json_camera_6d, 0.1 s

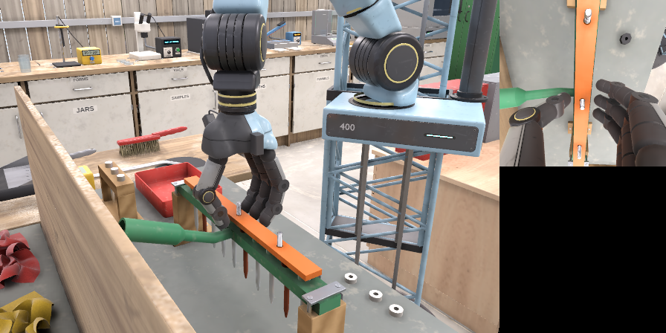R -17 76 755, 1 93 36, 85 -20 49, 41, tips 0 -34 176, 30 31 178, 0 31 178, -30 31 178. Camera 495, -1 -93 -36
{"arm": {"position": [-0.017, 0.076, 0.755], "rotation": [-0.525, -0.300, 0.797, 0.851, -0.198, 0.486], "gripper": 0.041, "thumb": [0.000, -0.034, 0.176], "index": [0.030, 0.031, 0.178], "middle": [0.000, 0.031, 0.178], "ring": [-0.030, 0.031, 0.178]}}

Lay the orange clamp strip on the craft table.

{"arm": {"position": [-0.017, 0.076, 0.756], "rotation": [-0.525, -0.300, 0.796, 0.851, -0.196, 0.488], "gripper": 0.039, "thumb": [0.000, -0.032, 0.176], "index": [0.030, 0.029, 0.178], "middle": [0.000, 0.030, 0.178], "ring": [-0.030, 0.029, 0.178]}}
